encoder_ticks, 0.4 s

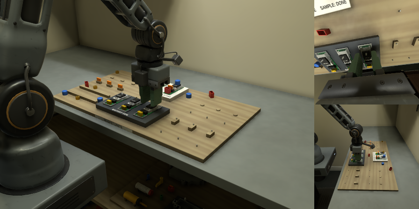R joints 9 12 125 0 43 -7, 413 -59 64, 0 0 -100, -5 -100 0, 26. Torso joints 462. Base. Camera -215 -549 426, 72 54 -43, 59 -81 -2
2156,2188,3467,2049,2536,1971,26,462,0,0,2048

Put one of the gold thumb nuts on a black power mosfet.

2056,2182,3451,2048,2559,1862,20,462,0,0,2048
